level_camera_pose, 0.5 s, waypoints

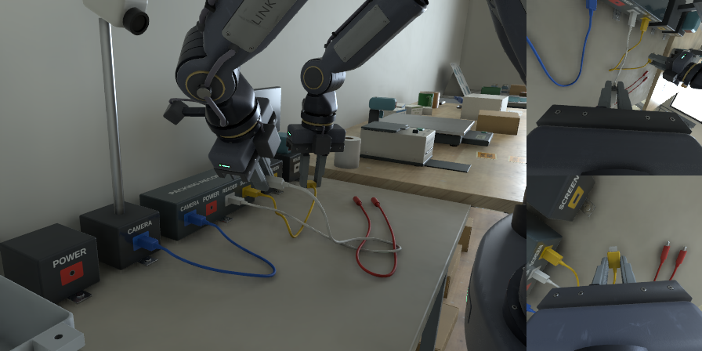R 107 264 855, -4 99 13, 97 1 24, 21. L 4 187 613, 29 77 57, 35 -64 69, 10. Base. Camera 322, 1 29 96, 100 -2 0
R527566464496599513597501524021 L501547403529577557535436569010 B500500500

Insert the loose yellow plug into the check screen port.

R522569477484598511561501579000 L501547403529577557535436569000
